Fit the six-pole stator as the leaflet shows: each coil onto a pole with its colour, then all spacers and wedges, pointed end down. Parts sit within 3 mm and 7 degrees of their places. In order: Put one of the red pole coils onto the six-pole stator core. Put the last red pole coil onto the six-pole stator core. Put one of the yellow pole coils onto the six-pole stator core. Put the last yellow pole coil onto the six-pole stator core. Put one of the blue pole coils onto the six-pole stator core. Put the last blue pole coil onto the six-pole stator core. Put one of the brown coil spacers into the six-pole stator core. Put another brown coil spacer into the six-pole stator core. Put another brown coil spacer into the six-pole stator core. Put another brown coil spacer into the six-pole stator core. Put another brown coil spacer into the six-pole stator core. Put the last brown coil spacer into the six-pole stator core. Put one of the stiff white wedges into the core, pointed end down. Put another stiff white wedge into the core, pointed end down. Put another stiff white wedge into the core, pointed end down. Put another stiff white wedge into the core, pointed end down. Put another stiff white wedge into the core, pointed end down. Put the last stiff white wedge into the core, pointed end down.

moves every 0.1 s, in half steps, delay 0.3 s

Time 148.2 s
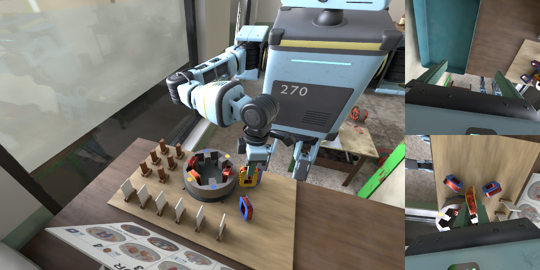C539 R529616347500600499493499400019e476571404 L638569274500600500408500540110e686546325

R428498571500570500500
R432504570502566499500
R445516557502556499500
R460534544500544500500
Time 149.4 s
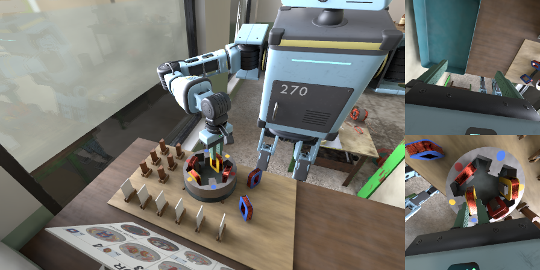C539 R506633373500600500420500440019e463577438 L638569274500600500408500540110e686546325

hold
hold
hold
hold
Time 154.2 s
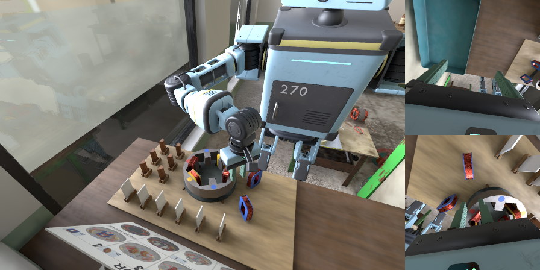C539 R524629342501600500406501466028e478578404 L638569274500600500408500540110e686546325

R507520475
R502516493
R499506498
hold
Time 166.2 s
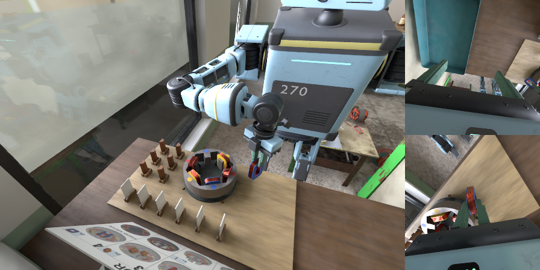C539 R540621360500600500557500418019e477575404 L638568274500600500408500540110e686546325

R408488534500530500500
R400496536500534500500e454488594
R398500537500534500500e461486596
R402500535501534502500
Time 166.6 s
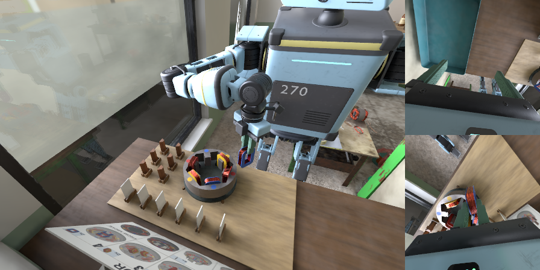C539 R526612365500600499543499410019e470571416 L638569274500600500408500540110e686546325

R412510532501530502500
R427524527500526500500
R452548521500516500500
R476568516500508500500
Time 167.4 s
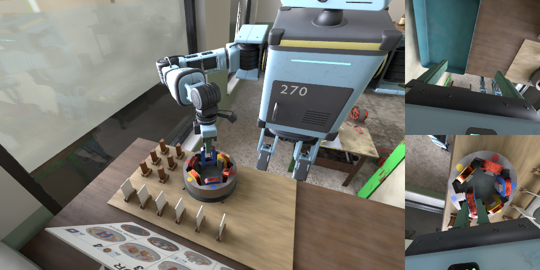C539 R498627376500600499512499401019e462573444 L638569274500600500408500540110e686546325

R501516502
hold
hold
hold
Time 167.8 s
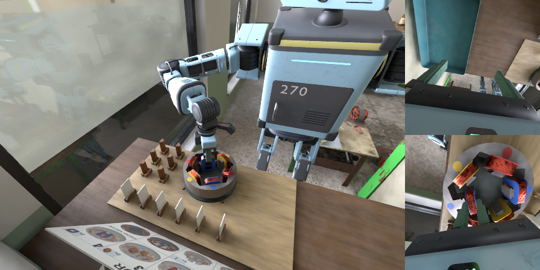C539 R498636377500600499512499401019e462576445 L638569274500600500408500540110e686546325

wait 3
R501502502
R501504504
R500506506
R501504508
R499502509
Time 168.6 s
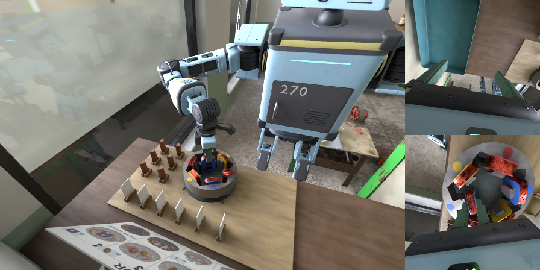C539 R498636377500600499512499401019e462576445 L638569274500600500408500540110e686546325

R499500511
R499500511
R499500511
R499500511
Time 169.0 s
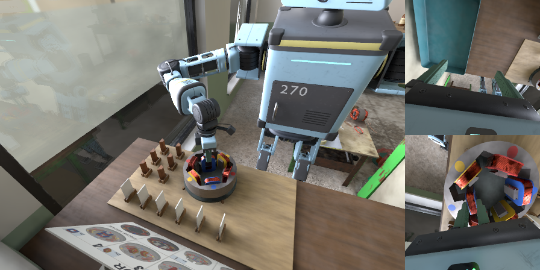C539 R498637378500600499512499401019e462576447 L638569274500600500408500540110e686546325

R499500511
R499500511
R497500511
R497502511
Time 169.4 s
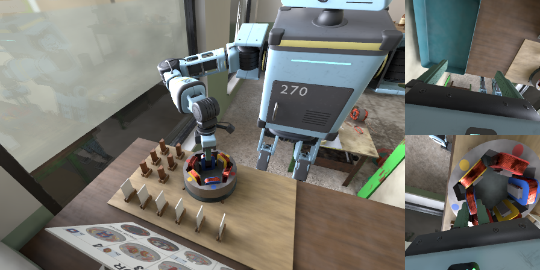C539 R498637381500600499512499401019e462575449 L638569274500600500408500540110e686546325

R499502511
R499502511
R499502511502500499500
R499502511
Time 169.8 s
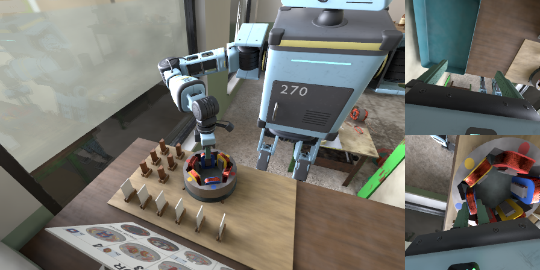C539 R497637383500600499512499401019e462575452 L638569274500600500408500540110e686546325

R499502509
R498502507
hold
hold
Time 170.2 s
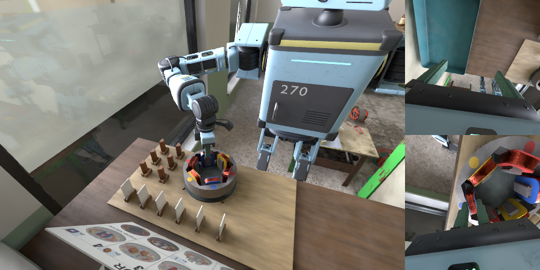C539 R497637385500600499512499401019e462574454 L638569274500600500408500540110e686546325

hold
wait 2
R501502502500500500510
R501502502500500500506
hold
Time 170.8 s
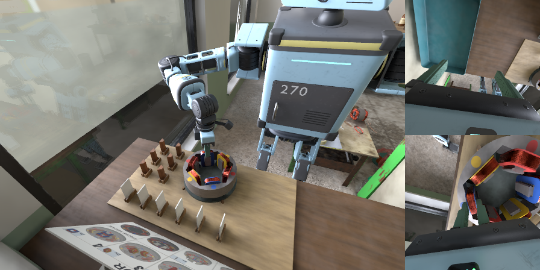C539 R497637385500600499512499401019e462574454 L638569274500600500408500540110e686546325

hold
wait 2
R500484500
R496468501
R487460506500490500500
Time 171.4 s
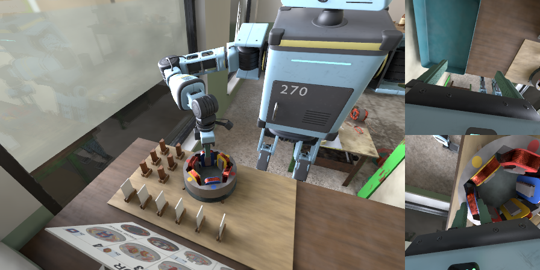C539 R497637386500600499512499401025e462574454 L638569274500600500408500540110e686546325

R475460512502476499500
R457474522502456499500
R438492530500440500500
R429502535500432500500
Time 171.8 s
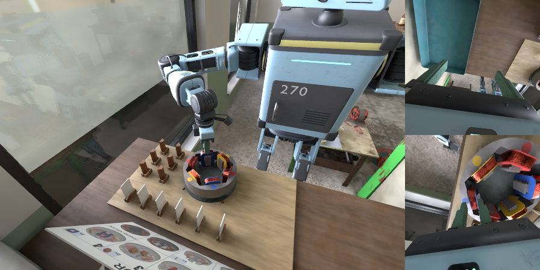C539 R495631387500600499517499402025e461571457 L638569274500600500408500540110e686546325

R426502538500430500500
R428502538500430500500
R429504535500432500500
R440510530500440500500
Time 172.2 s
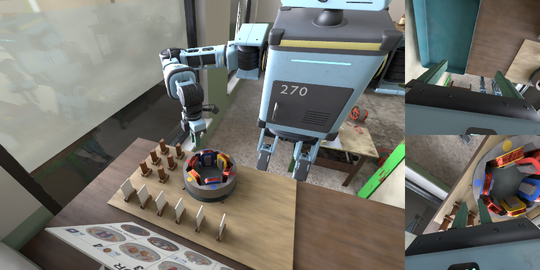C539 R482629393500600500558500418025e463567469 L638569274500600500408500540110e686546325

R455518523500454500500
R475524512501472502500
R489524506501488502500
hold
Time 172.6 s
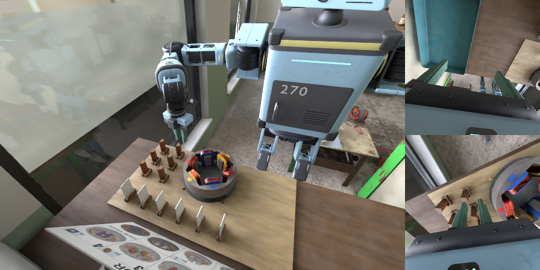C539 R468630400500600500588499453025e465564477 L638569274500600500408500540110e686546325

R500504500
hold
hold
hold
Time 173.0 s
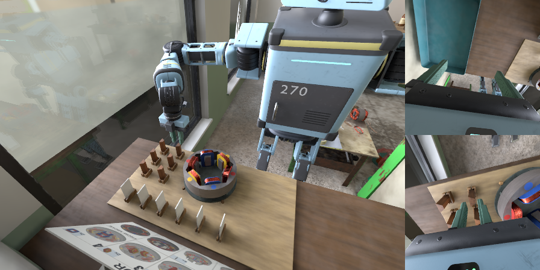C539 R466634401500600500592500461025e465565477 L638569274500600500408500540110e686546325

R500508500
R500516500
R500524500
R500526500
R499522498497500499500
R499516498
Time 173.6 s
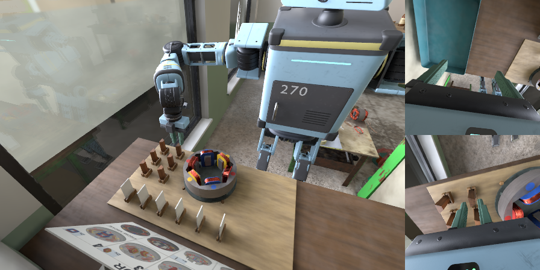C539 R466636401500600500592500461025e464565477 L638569274500600500408500540110e686546325

hold
R500502500
R500500500501500502483
hold
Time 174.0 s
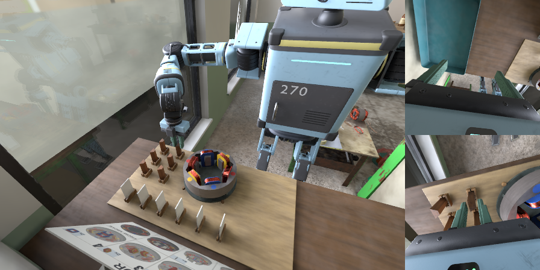C539 R466641401500600499592499461025e464566476 L638569274500600500408500540110e686546325

hold
hold
hold
hold
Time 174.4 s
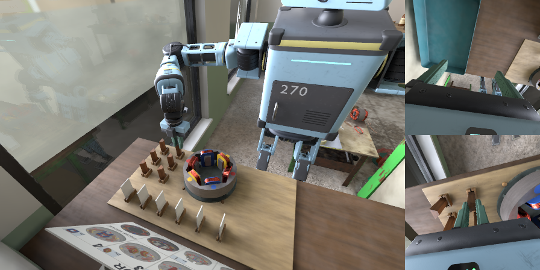C539 R466641401499600499592500461014e464566476 L638569274500600500408500540110e686546325

R500484500
R500464500
R500438500
R500420500500502500500
R504410499500506500500
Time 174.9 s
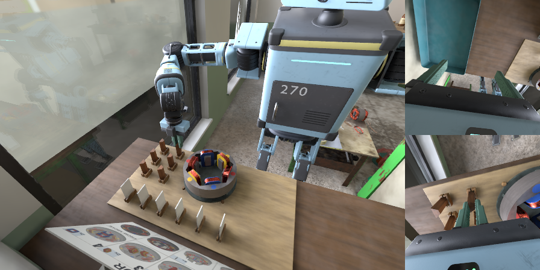C539 R466637401499600499592500461014e465565477 L638569274500600500408500540110e686546325

R511416496501512497500
R528438489501532497500
R546460481500552500500
R559480475501564502500
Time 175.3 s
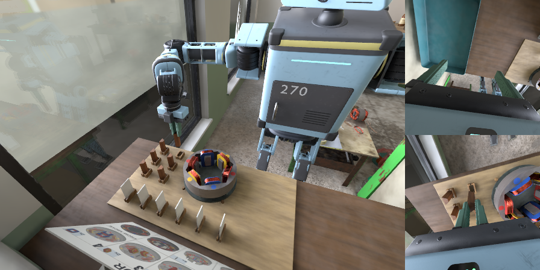C539 R467619401500600499590500457014e465563479 L638569274500600500408500540110e686546325

R565492473500570500500e489506459
R565500473499574498500e490504457
R565500473500574500500
R565502475500574500500
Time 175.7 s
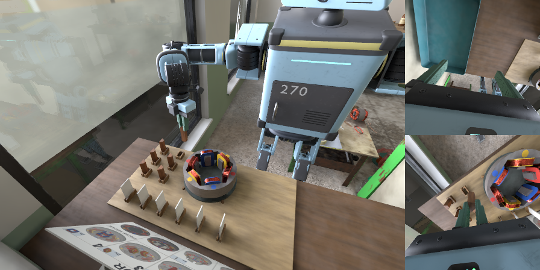C539 R479614396499600499563500422014e463564472 L638569274500600500408500540110e686546325

R565500475499574498500
R565500475499572498500
R564502476500570500500
R556508478500562500500
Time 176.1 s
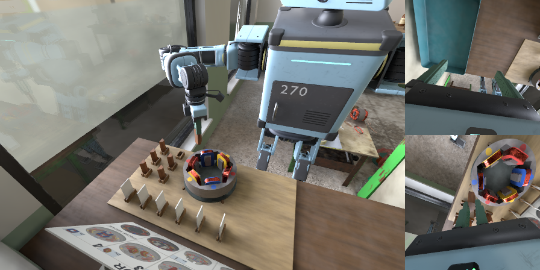C539 R493614391500600499513499401014e461566461 L638569274500600500408500540110e686546325

R545512482499552498500
R528518489499532498500
R513518496498516501500
R504512499
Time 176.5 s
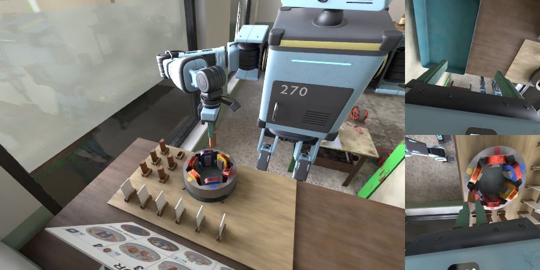C539 R505615386500600500467500405014e461569449 L638569274500600500408500540110e686546325

R502504499500502500500
Re499492498
R500500500
hold
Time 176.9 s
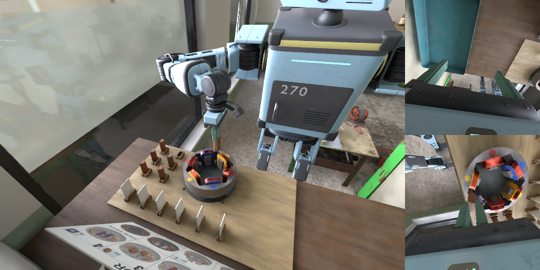C539 R507618385500600499461499408014e461570448 L638569274500600500408500540110e686546325

hold
hold
hold
R498514501
R498528501
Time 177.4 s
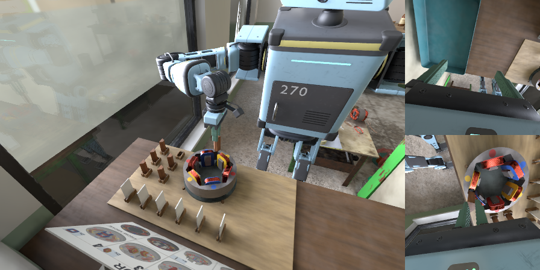C539 R507618385500600499461499408014e461569448 L638569274500600500408500540110e686546325

R498538501
R500546500
R500550500
R500548500
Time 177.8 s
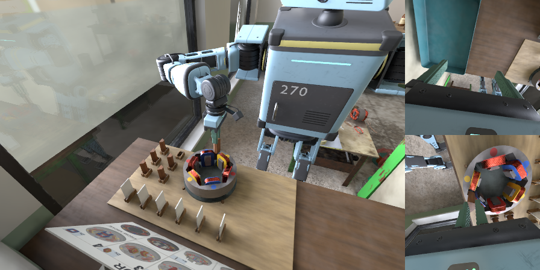C539 R506623385500600499461499408014e461571448 L638569274500600500408500540110e686546325

R500540500
R500532500
R500516500
hold
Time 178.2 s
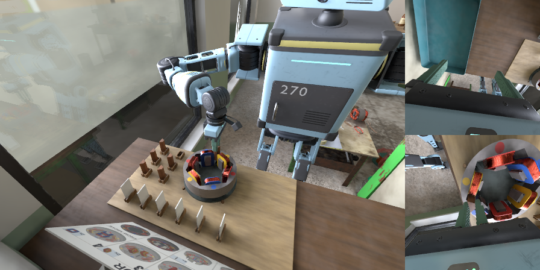C539 R506633385500600499461499408014e462574448 L638569274500600500408500540110e686546325

hold
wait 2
R501500502500500500510
R500500500500500500507
hold
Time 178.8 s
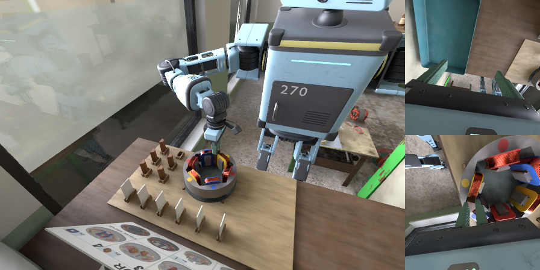C539 R506635385500600499461499408014e462575448 L638569274500600500408500540110e686546325

hold
hold
hold
R500484500
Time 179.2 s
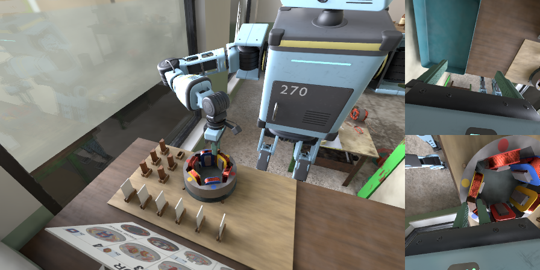C539 R506635385500600499461499408021e462575448 L638569274500600500408500540110e686546325

R499466503500502500500
R485458507500512500500
R466462513500524500500
R440478523500542500500
R420492532500560500500
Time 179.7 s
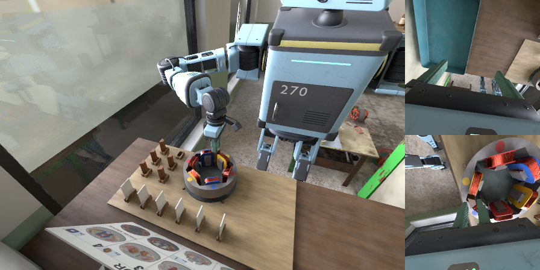C539 R505629386500600499457499410021e461573450 L638569274500600500408500540110e686546325

R408500540502570499500
R404502541500572500500
R401502540501574502500
R401502540501574502500
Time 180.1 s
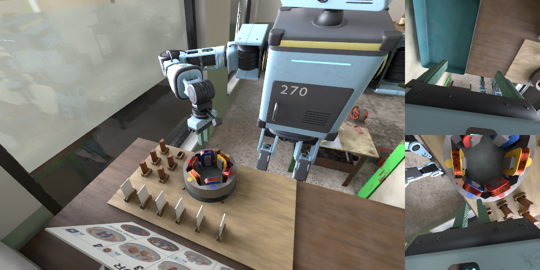C539 R489626392500600499425500434021e462568464 L638569274500600500408500540110e686546325

R401502540500574500500
R401500540500574500500
R405500539500572500500
R415504536501564502500
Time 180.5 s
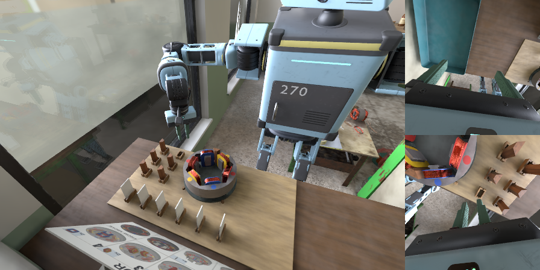C539 R468627401500600499401500483021e465564478 L638569274500600500408500540110e686546325

R431518528501552502500
R450530520500538500500
R474534510500520500500
R490528503
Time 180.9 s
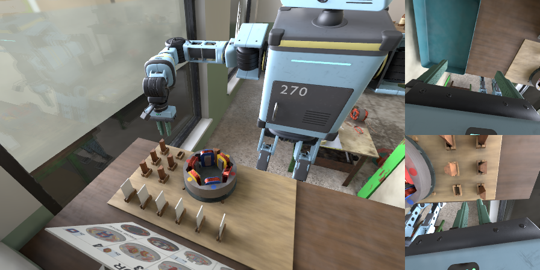C539 R450628408500600500405500531021e467562483 L638569274500600500408500540110e686546325

R500516500
hold
hold
hold
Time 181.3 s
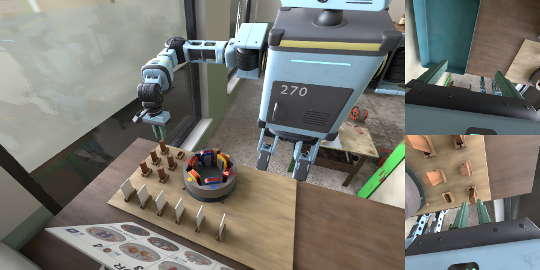C539 R446634410500600500408500540021e466562482 L638569274500600500408500540110e686546325

hold
R500508500
R500516500
R500524500
R500526500
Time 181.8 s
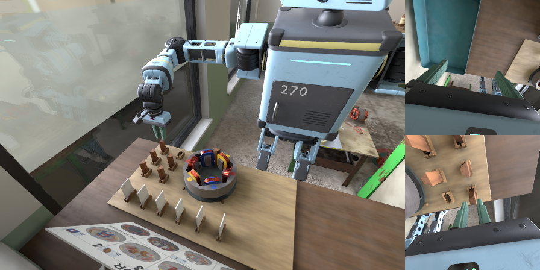C539 R446635410500600500408500539021e466562482 L638569274500600500408500540110e686546325

R500522500
R500516500
R500508500
hold
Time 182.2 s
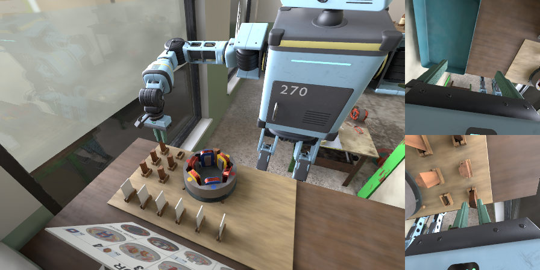C539 R446640410500600500408500539021e466563481 L638569274500600500408500540110e686546325

R500500500
R500500500500500500487
hold
hold
hold
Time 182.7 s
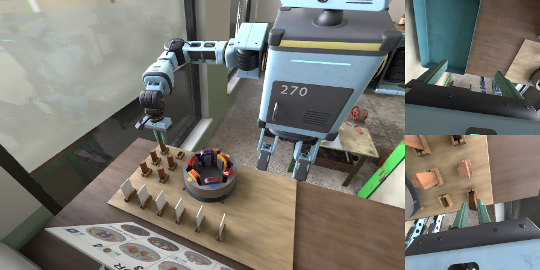C539 R446641410500600500408500539021e466563481 L638569274500600500408500540110e686546325

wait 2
R500484500
R500464500
R500438500
R500418500
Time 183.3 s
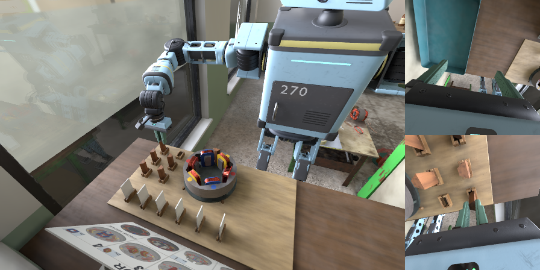C539 R446641410500600500408500539014e466563481 L638569274500600500408500540110e686546325

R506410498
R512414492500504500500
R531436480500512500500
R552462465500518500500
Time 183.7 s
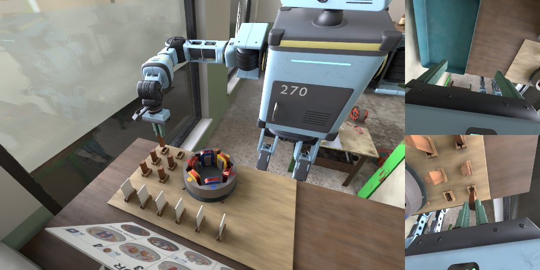C539 R447626410500600499408500539014e467561484 L638569274500600500408500540110e686546325

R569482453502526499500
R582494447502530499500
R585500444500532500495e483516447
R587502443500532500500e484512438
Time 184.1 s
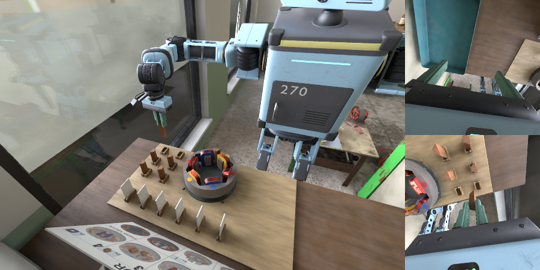C539 R455614404500600499413500549014e465562480 L638569274500600500408500540110e686546325

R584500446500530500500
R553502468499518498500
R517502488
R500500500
